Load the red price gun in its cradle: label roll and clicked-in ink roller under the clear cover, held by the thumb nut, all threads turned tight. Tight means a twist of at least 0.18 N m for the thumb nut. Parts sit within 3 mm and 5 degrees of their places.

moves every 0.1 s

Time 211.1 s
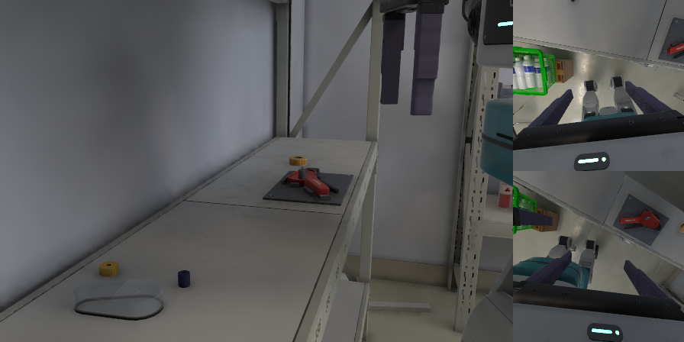C513 R564492475500600500498500600128e601423540 L547512419500600500498500600128e539460346

hold
R500502500 L500502500
R500508500e500508500 L500508500e500508500
R500516500e500517500 L500516500e500516500
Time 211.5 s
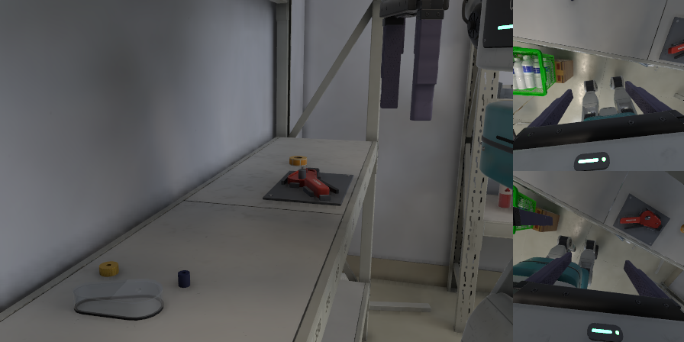C513 R564495475500600500498500600128e601425540 L547515419500600500498500600128e539461346

R500522500e500522500 L500522500e500522500
R500526500e499522501 L500526500e499524499
R500524500e499521501 L500524500e500523499
R500521500e500520500 L500522500e500521500
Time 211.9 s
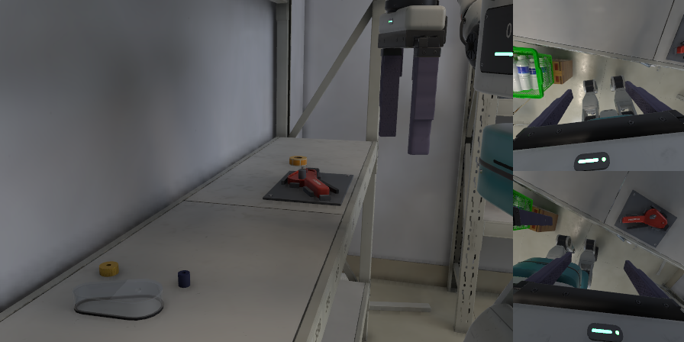C513 R564505475500600500498500600128e601434540 L547525419500600500498500600128e539472346

R500520500e500520500 L500520500e500520500
R500520500e500520500 L500519500e500520500
R500520500e500520500 L500519500e500520500
R500518500e500520500 L500519500e500519500
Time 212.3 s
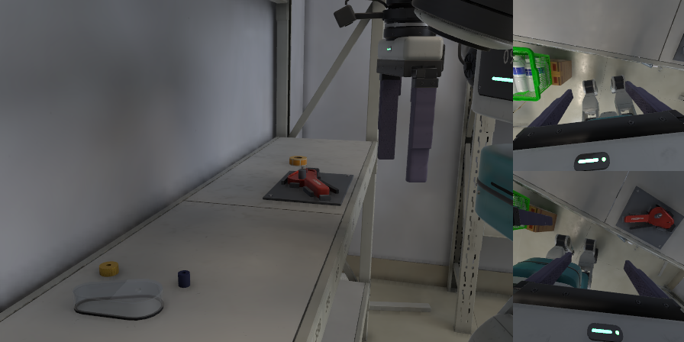C513 R564514475500600500498500600128e601443540 L547534419500600500498500600128e539480346

R500516500e501520500 L500517500e500518500
R500512500e502518499 L500512500e501515500
L500505500
hold
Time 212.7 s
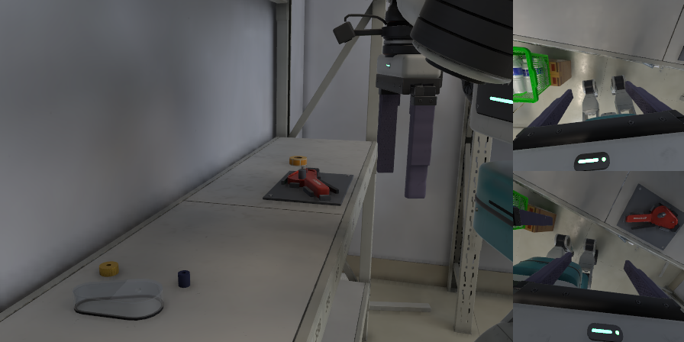C513 R563518475500600500498500600128e601450540 L547538419500600500498500600128e539487346

hold
hold
hold
R497508497500502500460
R494517493500504500460
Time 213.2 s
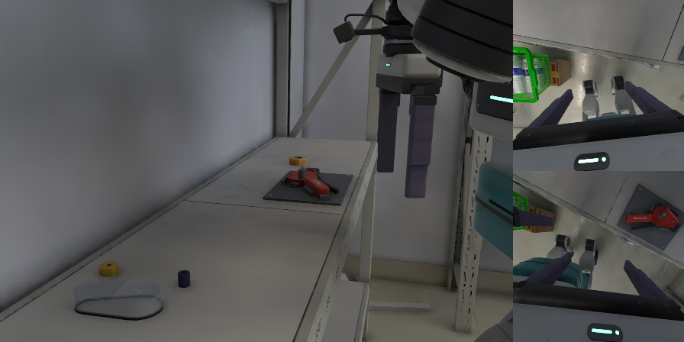C513 R563519474500600500499500600128e601449540 L547538419500600500498500600128e539486346

R488528493500506500460
R483534498500508500500e476504498
R477535513500509500500e476516512
R471531529499509501461e488523520
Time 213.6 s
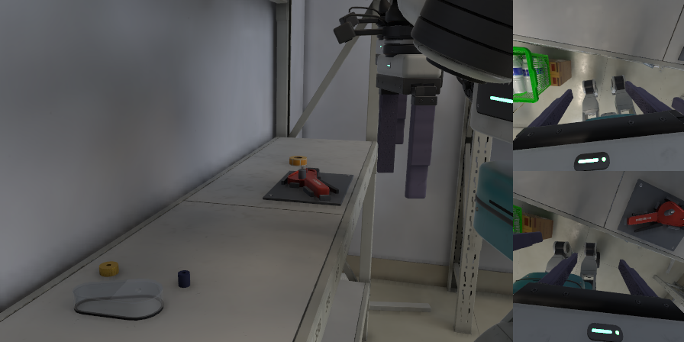C513 R556533475501600500510499599090e591451539 L547538419500600500498500600128e539486346

R471523541499509501500
R472515548500509501500
R473511551501509501500
R475510552501508501500
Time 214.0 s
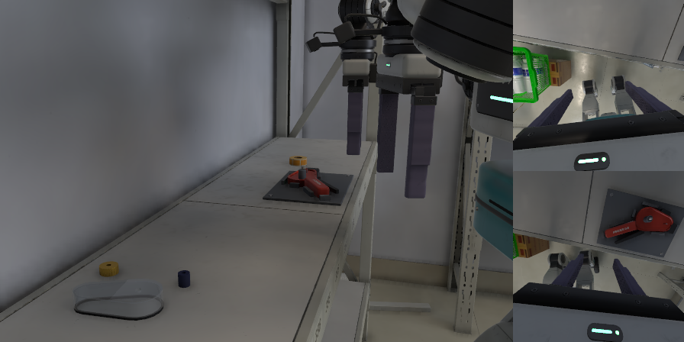C513 R544541495501600499524501597072e593464550 L547538419500600500498500600128e539486346

R478509554501508501500
R481508555501509501500
R484507556501509501500e513526513
R487506558502509500500
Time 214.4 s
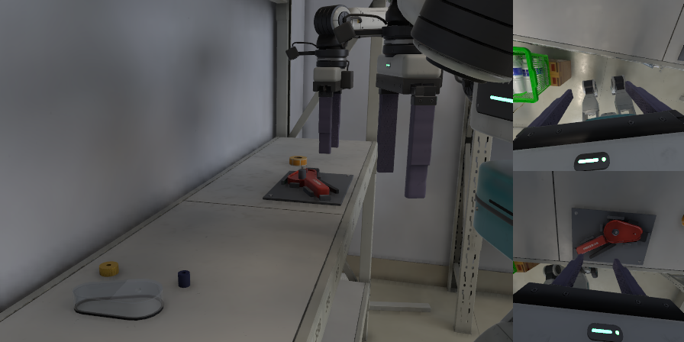C513 R535545518500600498536502593072e599478559 L547538419500600500498500600128e539486346

R489505559502509500500
R491505558501509500500
R492504558501509500500
R492504559502509500500
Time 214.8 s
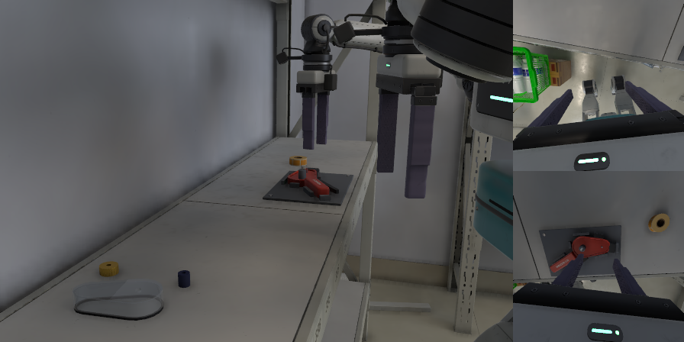C513 R531548543500600498549501587072e603490563 L547538419500600500498500600128e539486346

R492504559502509500500
R492504558501509500500
R492505558501509500500
R491506557501509500500
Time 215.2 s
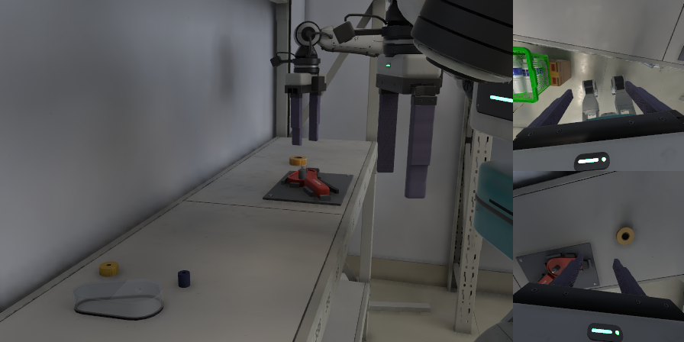C513 R528550569501600499560501580072e602490562 L547538419500600500498500600128e539486346

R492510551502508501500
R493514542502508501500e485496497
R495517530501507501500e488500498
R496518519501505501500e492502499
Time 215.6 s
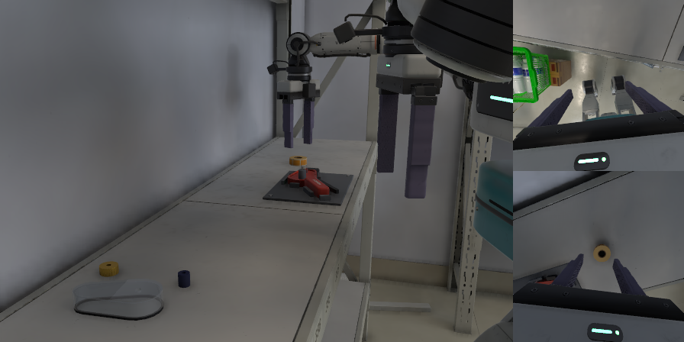C513 R525557587501600499570500572072e595487561 L547538419500600500498500600128e539486346

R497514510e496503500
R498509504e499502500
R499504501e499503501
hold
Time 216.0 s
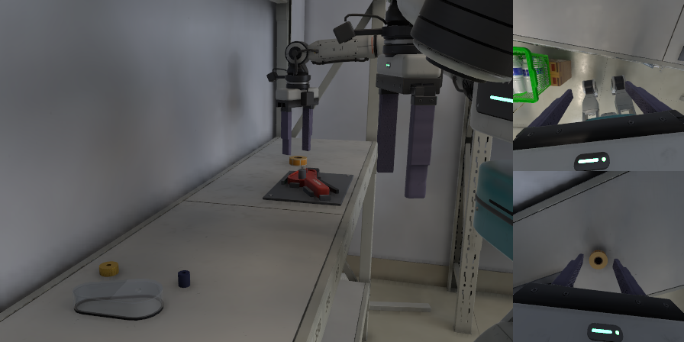C513 R524561589500600500571500571072e594488561 L547538419500600500498500600128e539486346

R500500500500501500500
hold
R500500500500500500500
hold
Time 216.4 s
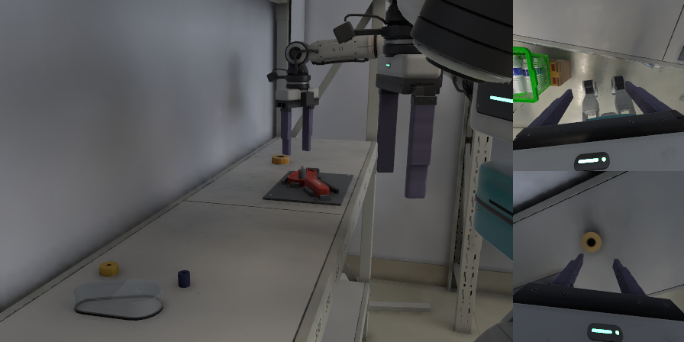C513 R524561589500600500571500570072e594488561 L547538419500600500498500600128e539486346

hold
R492499502500501500500
R484499504500503500500
R480500505500504500500
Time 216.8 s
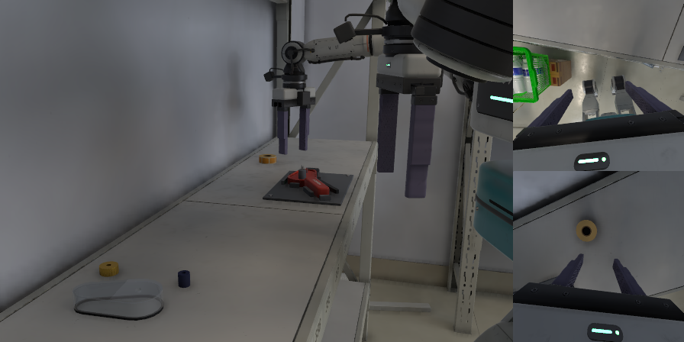C513 R521561590500600500573500569072e589486559 L547538419500600500498500600128e539486346

R479500506500504500500
R484500505
R490500502
R495500501
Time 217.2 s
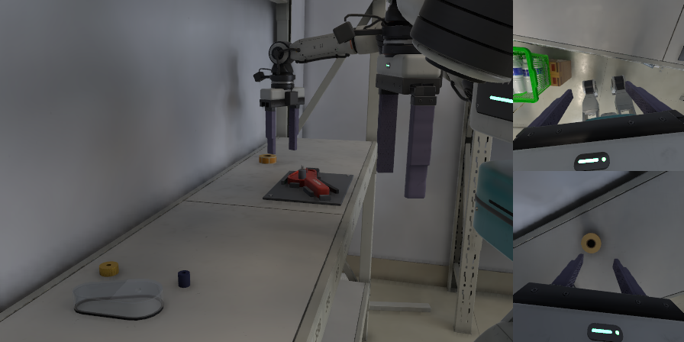C513 R514561592501600500575500566072e579485555 L547538419500600500498500600128e539486346

hold
hold
hold
hold
B505500498
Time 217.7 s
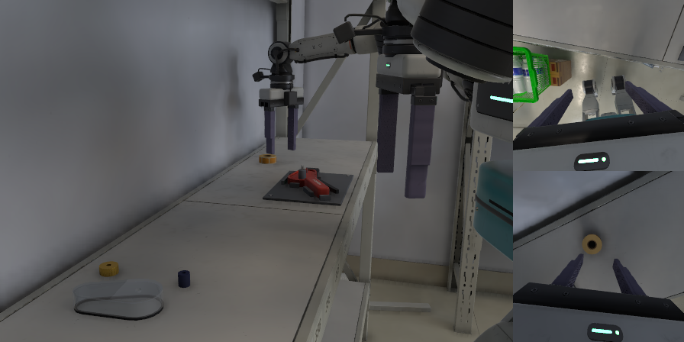C513 R514561592500600500575500566072e578485555 L547538419500600500498500600128e539486346

B517500494
B530500490
B536500488
B530500490
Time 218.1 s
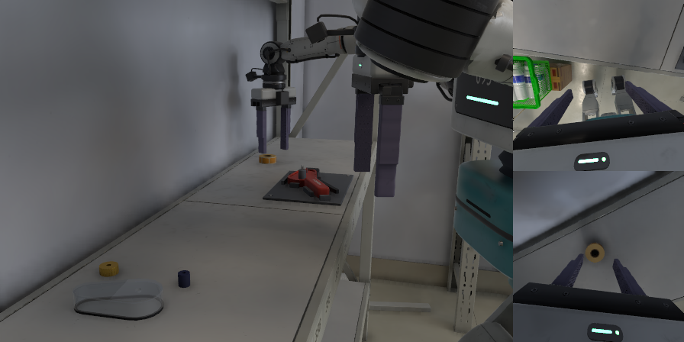C513 R507561595500600500577500564072e571485556 L535538421500600500500500600128e526486348

B515500495
hold
hold
hold
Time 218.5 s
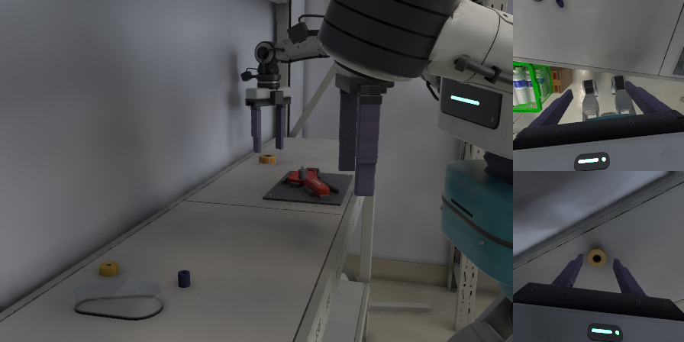C513 R505561596500600500577500563072e568485556 L532538421500600500501500600128e521486348

hold
hold
hold
R499508499
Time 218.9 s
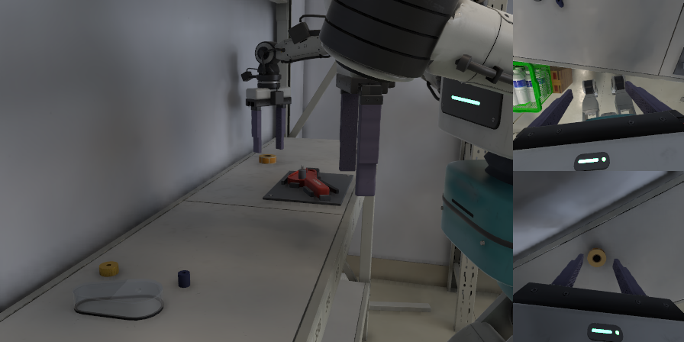C513 R505561596500600500577500563072e568485556 L532538421500600500501500600128e522486348

R497516498
R498516498
R499510499
R500505499
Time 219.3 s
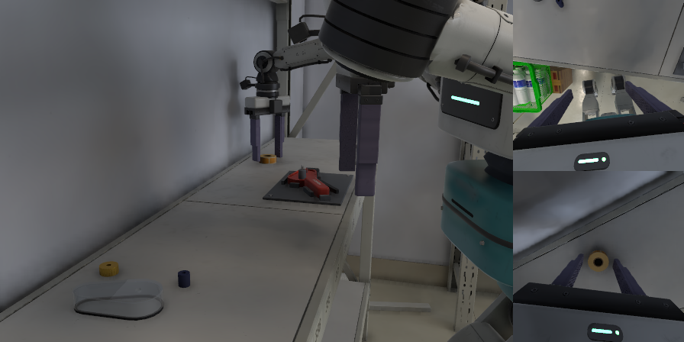C513 R504567595500600500577500563072e567486556 L532538421500600500501500600128e522486348

hold
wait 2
R500500500500500500460
R500500500500500500460
R500500500500500500460
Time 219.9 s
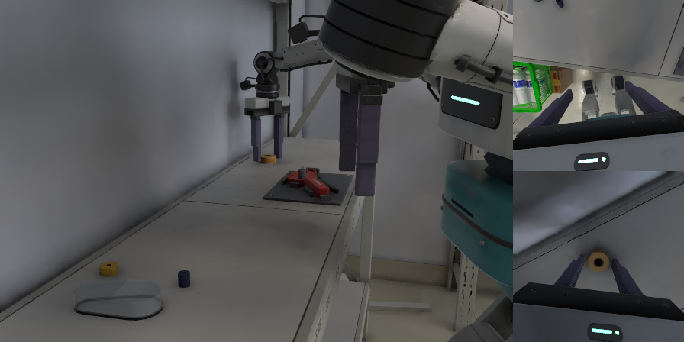C513 R504567595500600500577500563055e567487556 L532538421500600500501500600128e522486348

R500500500500500500460
R500500500500500500460
R500500500500500500490
R500496500500500500490
R500488500500500500490
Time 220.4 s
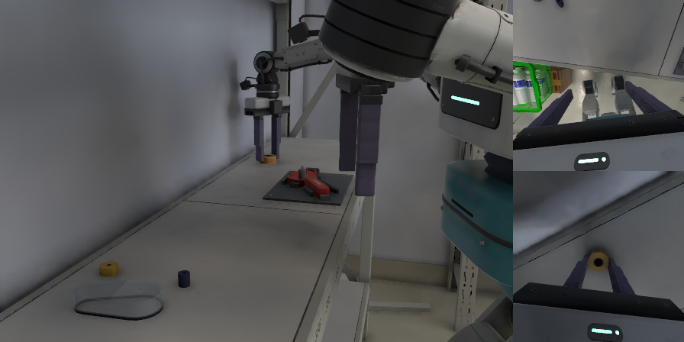C513 R504567595500600500577500563046e567486556 L532538421500600500501500600128e522486348

R501477498
R502468494
R505468482
R510476465
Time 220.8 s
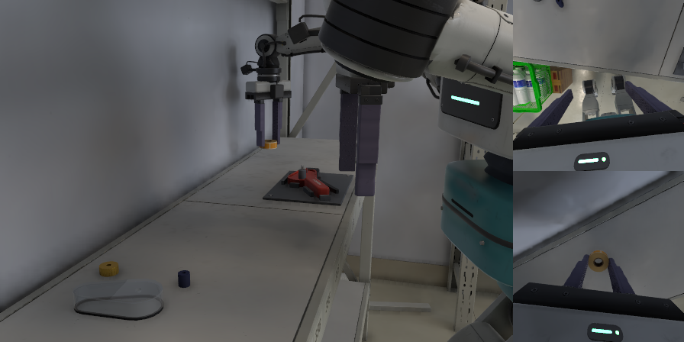C513 R505555591500600500577500563046e572481557 L532538421500600500501500600128e522486348

R514487454
R515495449
R515500447499499499500e526511508
R516501447
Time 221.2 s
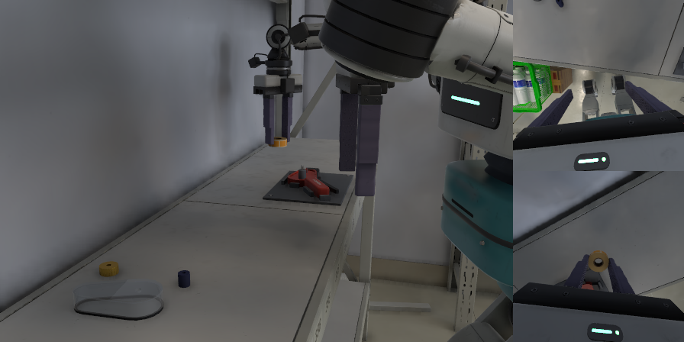C513 R511551570500600501577500564046e586482560 L532538421500600500501500600128e522486348

R516501447
R516500447
R515501450
R514501454
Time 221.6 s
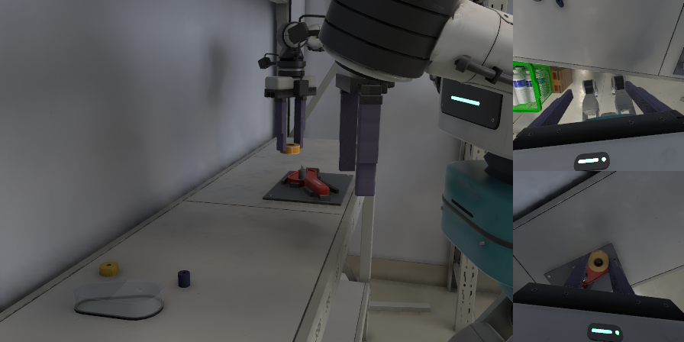C513 R518551547500600501577499564046e591485562 L532538421500600500501500600128e522486348

R512502461
R509503469
R506504477499499500500
R504505485
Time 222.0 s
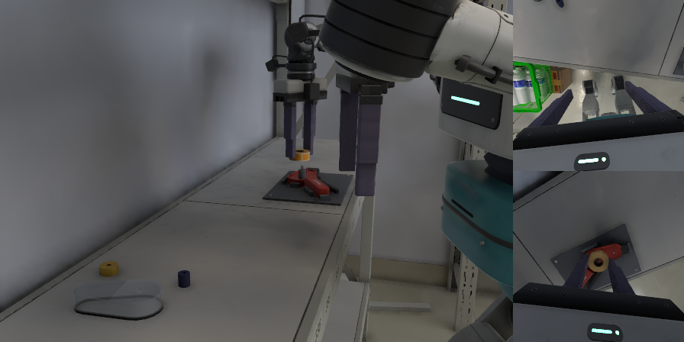C513 R522552533500600501576499565046e591483561 L532538421500600500501500600128e522486348

R503505492
R501504497
R500502499
hold
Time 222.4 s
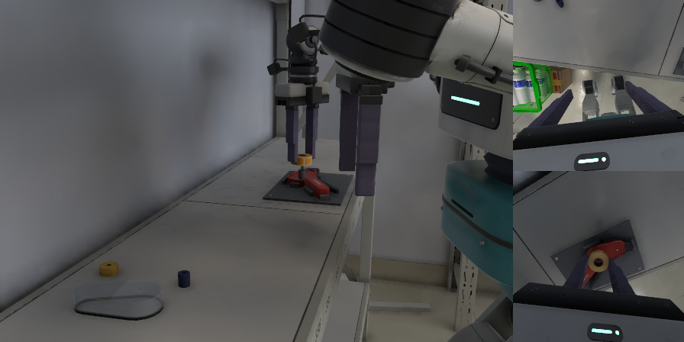C513 R522554531500600500576500565046e591484561 L532538421500600500501500600128e522486348

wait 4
R500501499
R501502497
R502503496
R501504497
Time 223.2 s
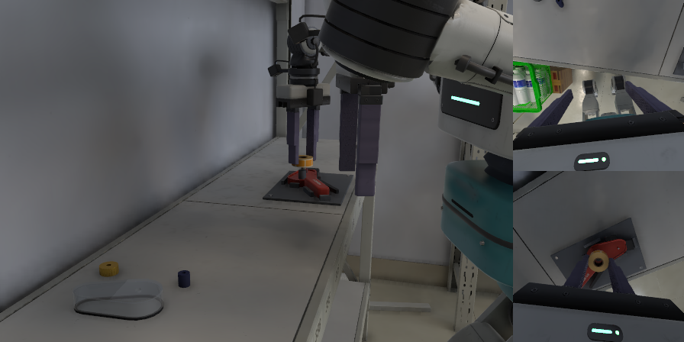C513 R523555530500600500576500565046e591484561 L532538421500600500501500600128e522486348

R500505499
R500505500
R501505500
R501505500
